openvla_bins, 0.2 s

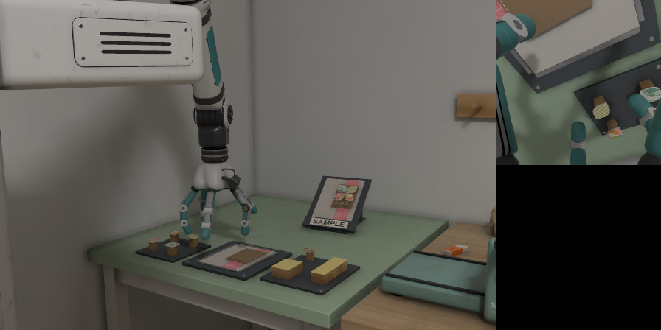R -69 138 1218, 2 99 17, -90 -5 44, 115, tips 0 -69 147, 113 -36 129, 38 52 147, -37 51 146, -113 -37 129. Base. Camera 404, -2 -99 -17

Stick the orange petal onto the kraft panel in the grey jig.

120 128 134 127 118 126 155 128 132 128 128 128 128 124 123 128 132 124 128 128 128 128 128 128 128
